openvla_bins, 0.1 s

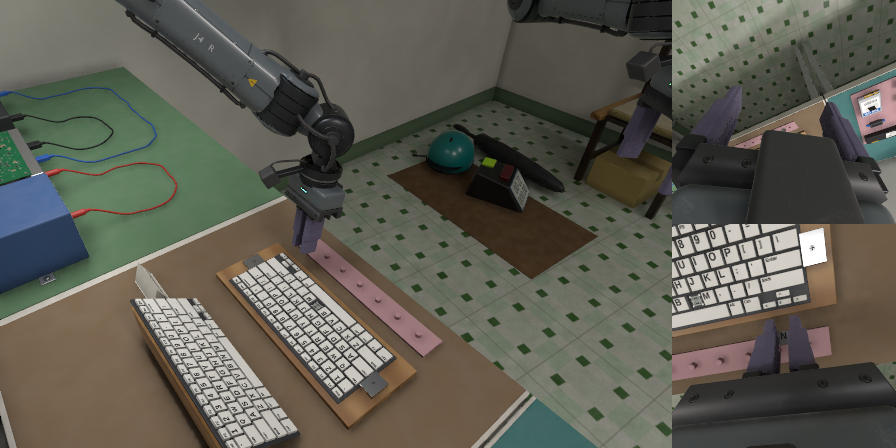R -55 32 799, -21 85 49, -62 -51 60, 15. L 426 -78 614, -9 81 58, 0 58 -82, 94. Base. Camera 569, 2 -77 -63

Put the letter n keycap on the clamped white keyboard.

131 137 116 120 121 134 31 128 128 128 128 128 128 255 128 128 128
